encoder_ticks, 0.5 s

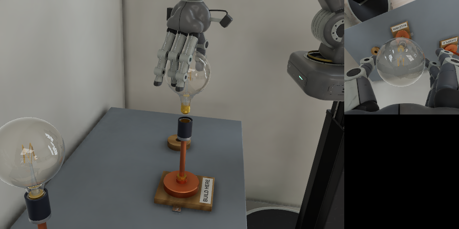R joints 1 25 39 99 -38 74 -39, 526 261 393, 0 -1 -100, 47 88 -1, 115, tips 0 -73 176, 30 95 176, 0 66 178, -30 95 176. Torso joints 872. Base. Camera 542 1070 656, 2 -90 -44, -100 -4 4
2065,2327,2493,3173,1612,2891,1600,115,0,-73,176,30,95,176,0,66,178,-30,95,176,872,0,0,2048

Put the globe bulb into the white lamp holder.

2067,2344,2509,3175,1603,2876,1619,100,0,-63,177,30,95,176,0,52,178,-30,94,177,872,0,0,2048
